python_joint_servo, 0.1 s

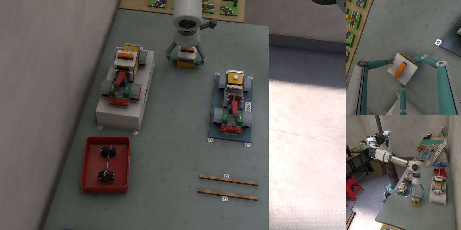R joints 90 38 -110 53 -102 73 97, 697 -417 25, 9 -37 -92, -23 89 -38, 58, tips 0 -33 198, 32 17 199, -32 17 199. Torso joints 363. Camera 372 553 1016, 22 -58 -79, -92 -39 3
arm.servo_j([1.564, 0.657, -1.924, 0.926, -1.777, 1.274, 1.685])
arm.gripper.move(0.058)
arm.move_thumb(0.000, -0.033, 0.198)
arm.move_index(0.032, 0.017, 0.199)
arm.move_middle(-0.032, 0.017, 0.199)
torso.move(0.363)

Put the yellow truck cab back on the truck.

arm.servo_j([1.613, 0.682, -1.922, 0.980, -1.778, 1.319, 1.695])
arm.gripper.move(0.043)
arm.move_thumb(0.000, -0.020, 0.196)
arm.move_index(0.004, 0.007, 0.192)
arm.move_middle(-0.004, 0.007, 0.192)
